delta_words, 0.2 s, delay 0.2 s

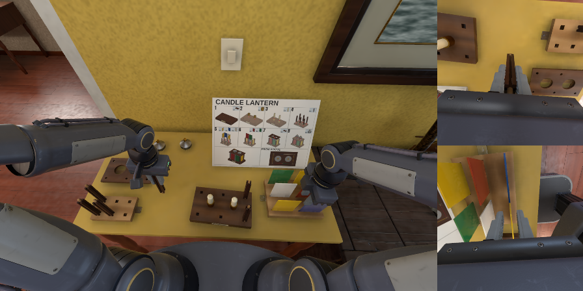R 280 573 247, 0 100 0, -5 0 -100, 22. L -201 559 300, -1 100 0, -100 -1 7, 16. Base. Camera 1527, 0 78 62, 100 0 0

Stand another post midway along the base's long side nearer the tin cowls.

R right 0 tipaway 0 L right 121 away 7 cw 1 close 9 B500500500
